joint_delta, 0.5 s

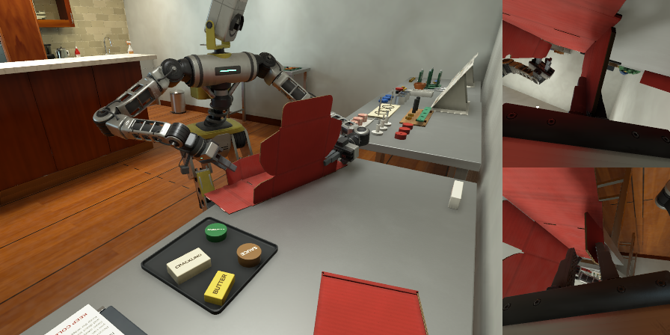R joints 24 62 -38 112 97 -52 100, 413 -170 871, 22 73 -65, -92 -7 -39, 30. L joints 43 29 -35 50 120 -80 88, 542 151 865, 7 -97 -25, 100 9 -5, 3. Torso joints 397. Base. Camera 1248 -605 1301, -77 48 -42, 53 85 -1

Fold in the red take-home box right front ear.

R595373437491364465645499 L500500499500498500498498 B500500500
